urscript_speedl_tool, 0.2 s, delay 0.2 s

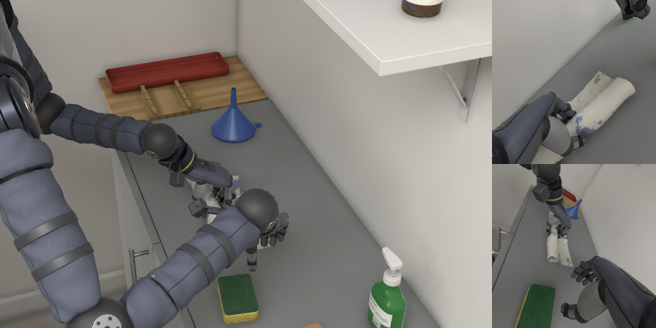R 30 962 1007, 0 100 1, 17 -2 98, 50, tips 15 14 125, 21 80 126, 4 79 126, -13 79 122, -28 82 109. L -53 1050 1229, 3 100 1, -98 3 -22, 19, tips 16 -22 125, 21 -56 126, 4 -55 125, -13 -53 122, -28 -52 109. Base. Camera 1067, 1 60 80, 100 -1 0

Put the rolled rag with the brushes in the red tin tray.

speedl(in_tool([0.000, 0.000, 0.000, 0.00, 0.00, 0.00]), a=5) # right
rq_move(122) # right
set_thumb([0.000, 0.000, 0.000]) # right
set_index([0.000, 0.000, 0.000]) # right
set_middle([0.000, 0.000, 0.000]) # right
set_ring([0.000, 0.000, 0.000]) # right
set_little([0.000, 0.000, 0.000]) # right
speedl(in_tool([-0.001, 0.000, -0.081, 0.16, -0.01, 0.00]), a=5) # left
rq_move(247) # left
set_thumb([-0.003, 0.009, 0.004]) # left
set_index([0.000, 0.000, 0.000]) # left
set_middle([0.000, 0.000, 0.000]) # left
set_ring([0.000, 0.000, 0.000]) # left
set_little([0.000, 0.000, 0.000]) # left
set_base([0.000, 0.000, 0.00])
